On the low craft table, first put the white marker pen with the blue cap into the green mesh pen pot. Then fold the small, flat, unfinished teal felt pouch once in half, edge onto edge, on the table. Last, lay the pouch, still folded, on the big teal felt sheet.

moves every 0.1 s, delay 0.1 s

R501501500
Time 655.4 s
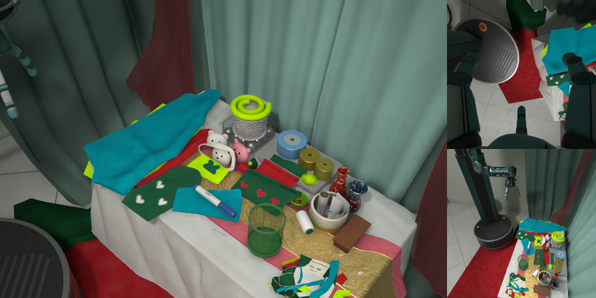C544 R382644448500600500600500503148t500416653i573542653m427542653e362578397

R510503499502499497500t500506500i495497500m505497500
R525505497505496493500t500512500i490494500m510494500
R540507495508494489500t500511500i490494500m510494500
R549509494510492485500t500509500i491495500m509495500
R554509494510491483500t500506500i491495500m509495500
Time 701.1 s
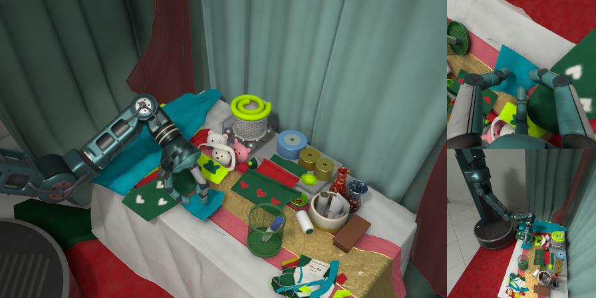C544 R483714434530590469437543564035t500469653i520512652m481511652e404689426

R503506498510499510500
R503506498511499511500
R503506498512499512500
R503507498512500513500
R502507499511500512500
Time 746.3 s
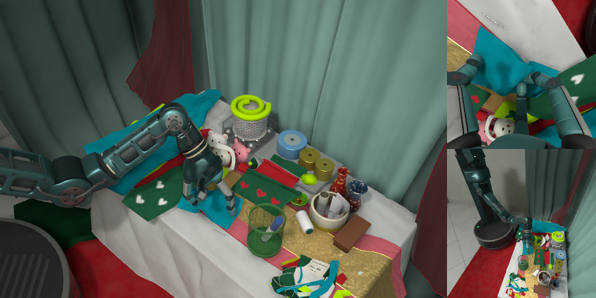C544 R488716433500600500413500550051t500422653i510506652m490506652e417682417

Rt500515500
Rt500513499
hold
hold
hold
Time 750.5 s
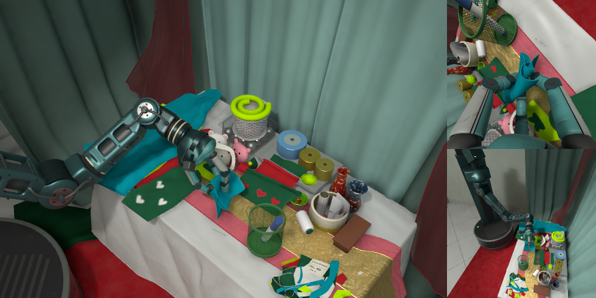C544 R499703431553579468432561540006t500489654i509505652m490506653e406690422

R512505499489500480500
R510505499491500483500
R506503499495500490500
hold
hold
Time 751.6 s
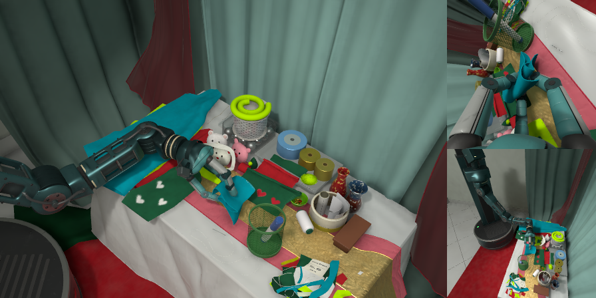C544 R503707430571556458452583529006t500489653i510505652m490506653e401694421

R489513502
R488512503500500501500
R487510503501500502500
R487508503501500502500
R486508503501500503500
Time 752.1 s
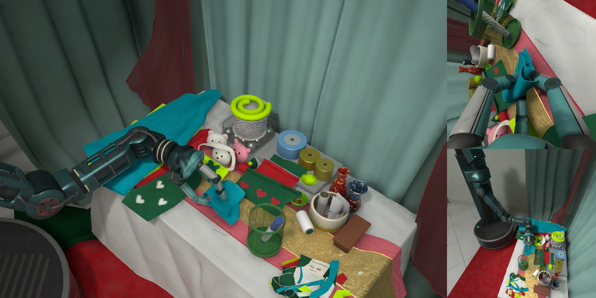C544 R497712431570558459450582529006t500489653i510506652m490506653e397697421

R487507503501500503500
R492505502501500502500
hold
hold
R501502500
R501502500501500501500
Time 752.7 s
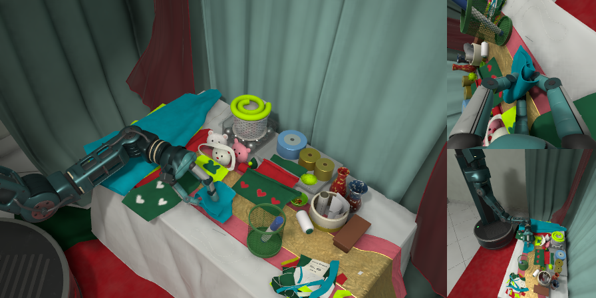C544 R493714432569560460448580530006t500489654i510506652m490506653e393699420

R501502500504500506500
R501502499507500512500
R501501499509500516500
R501501500510500519500
R501501500511500520500
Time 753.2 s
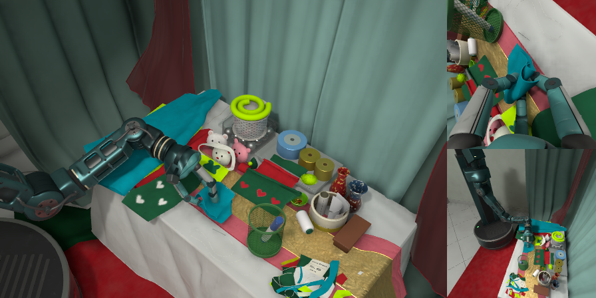C544 R492715432557575467435566538006t500489654i510506653m490506653e396698420

R502501500511500520500
R502502500511500520500
R503502499511500520500
R503502498511500520500
R504502498512500519500
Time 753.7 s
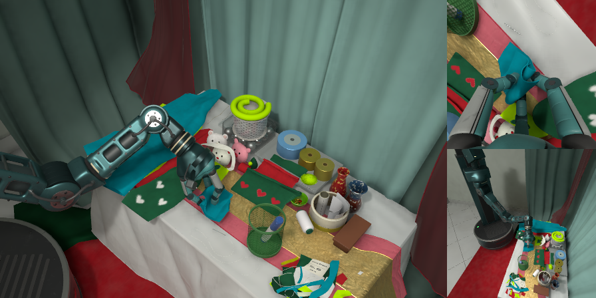C544 R492715432526595484418530548006t500489654i510506653m490506653e408689420

R504502499512500519500
R504502499511500519500
R503502499510500518500
R503503499509500515500
R502504499505500509500
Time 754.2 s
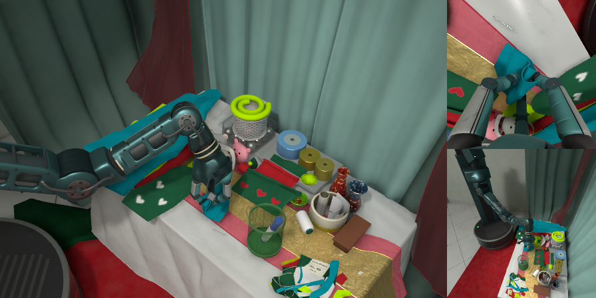C544 R493715432493600504414492551007t500489653i510506653m490506653e422676416

hold
hold
hold
Rt500490498i508505499m492505499
Ri509505500
Rt500488499i518510506m482511506
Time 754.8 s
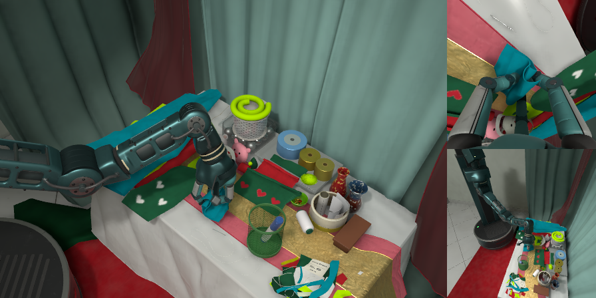C544 R493715432488599507415486550013t500486652i513508652m487507652e425672415

R501503500500500500500t500485501i518510505m482510505
Rt500488502i519511504m482511504
Ri516509501m483510501
Ri516509500m484510500
Ri515508499m484509499
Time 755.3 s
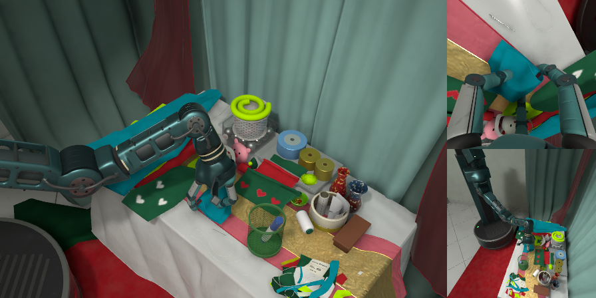C544 R492715432488599507415486550061t500473651i539522658m462522658e425673415

Ri514508498m485508498
Ri513508497m486508497
Ri513507496m487508496
Ri512507496m489506496
R502504500500500501500
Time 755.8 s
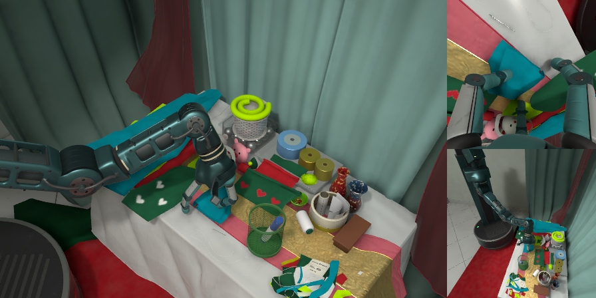C544 R492715432488599507415486550093t500473651i559534655m440534654e425673415

R502503500502501504500
R503502499505502508500
R505501499507503511500
R505501499508503513500
R505501499507502512500
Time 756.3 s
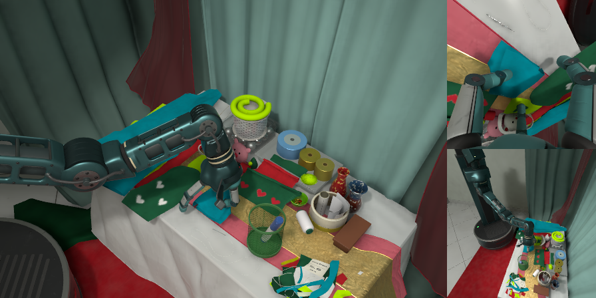C544 R493714432477596515419472551101t500473651i565537653m435537652e430666414

R504501499506502510500
R503502500504502506500
hold
hold
hold
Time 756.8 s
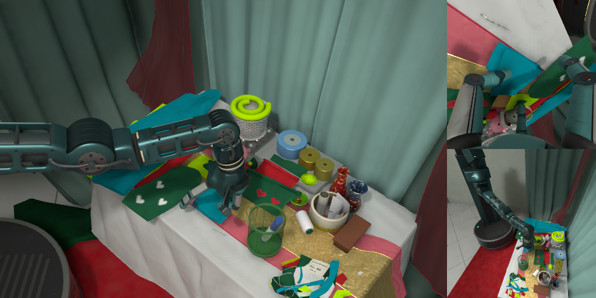C544 R493713432466591523424459551102t500471652i565537653m435537652e436651411

Ri487493502m515491502
Ri481489503m519489503
Ri481489502m519489502
Ri481489500m518489500
Ri482489499m517490499
Ri484491499m515491499
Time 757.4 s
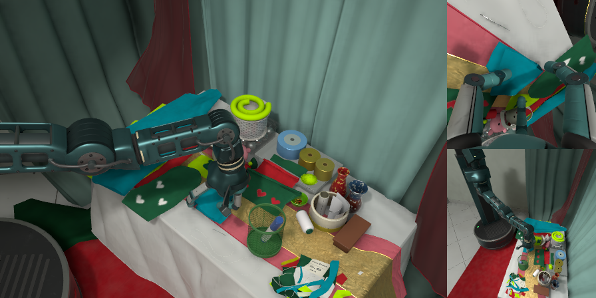C544 R493713432467591523424460551070t500471652i544526655m456525655e436651411

Ri485492499m514492499
Ri486492498m513493499
Ri490494498
hold
hold
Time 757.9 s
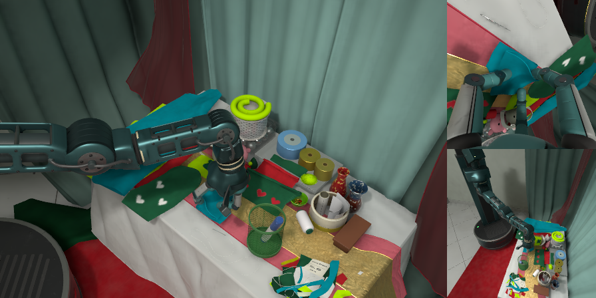C544 R493713432466591523424460551037t500471652i523513653m477513653e436651411

hold
R502505501496500496500
R501505501493500490500
R500506502491501486500
R499506502490501485500
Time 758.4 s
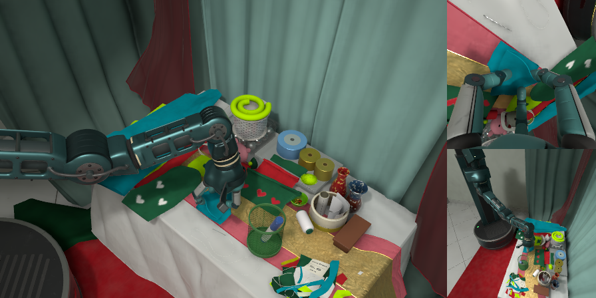C544 R493714432475595517421470553034t500472652i521512652m479512653e433659413

R498506502490501485500
R498507502490501485500
R498507502490500486500
R498507502491500488500
R499506501495500493500
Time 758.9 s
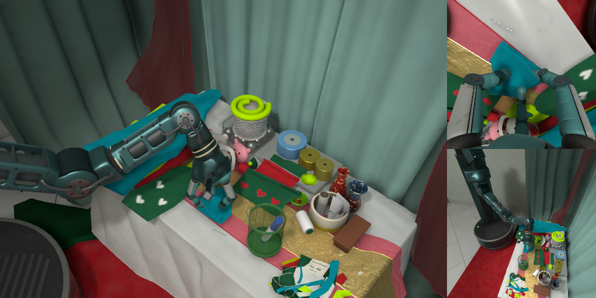C544 R493715432501600499417501556035t500470652i521512652m480511652e421676417

R500506500498500497500
hold
hold
hold
R500505501496500496500
R499504501493499491500
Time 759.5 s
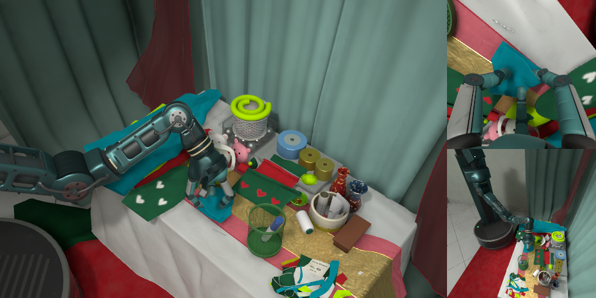C544 R493715432506600497418507556034t500469653i520512652m481511652e419680418

R498503502491498488500
R498502502491498486500m498501501
R497502502492499487500
R496501502493498489500
R492502501495498493500
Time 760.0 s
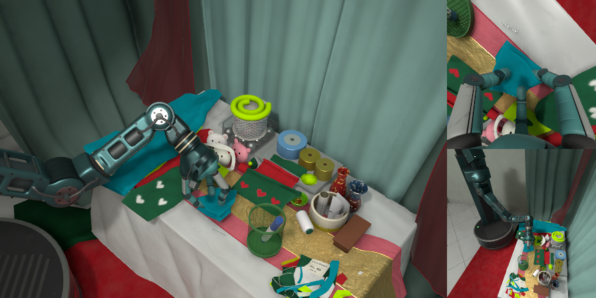C544 R492715433525595484420530552034t500469653i520512652m482511652e410687421

R488502500497497496500
R486502499498497498500
R485502499499497498500
R485502499499497498500
R486502498499497499500
